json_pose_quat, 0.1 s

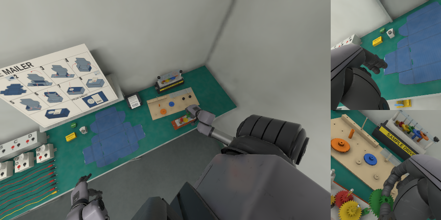R 248 -374 916, 0 0 -100, 92 -38 0, 2, tips 15 32 108, 22 55 110, 5 45 62, -12 43 56, -28 40 51. L 381 348 1005, 0 0 -100, -100 0 0, 96, tips 15 12 123, 26 -105 124, 5 -106 125, -16 -106 122, -40 -102 103. Base. Camera 197 -42 1729, 24 -27 -93, -74 -67 0
{"right": {"position": [0.248, -0.374, 0.916], "rotation": [0.001, -0.831, -0.556, -0.001], "gripper": 0.002, "thumb": [0.015, 0.032, 0.108], "index": [0.022, 0.055, 0.110], "middle": [0.005, 0.045, 0.062], "ring": [-0.012, 0.043, 0.056], "little": [-0.028, 0.040, 0.051]}, "left": {"position": [0.381, 0.348, 1.005], "rotation": [0.000, -0.707, 0.707, 0.000], "gripper": 0.096, "thumb": [0.015, 0.012, 0.123], "index": [0.026, -0.105, 0.124], "middle": [0.005, -0.106, 0.125], "ring": [-0.016, -0.106, 0.122], "little": [-0.040, -0.102, 0.103]}, "base": [0.000, 0.000, 0.000]}

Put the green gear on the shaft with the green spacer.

{"right": {"position": [0.248, -0.373, 0.915], "rotation": [0.006, -0.831, -0.556, -0.004], "gripper": 0.000, "thumb": [0.016, 0.040, 0.106], "index": [0.021, 0.047, 0.105], "little": [-0.027, 0.040, 0.051]}}
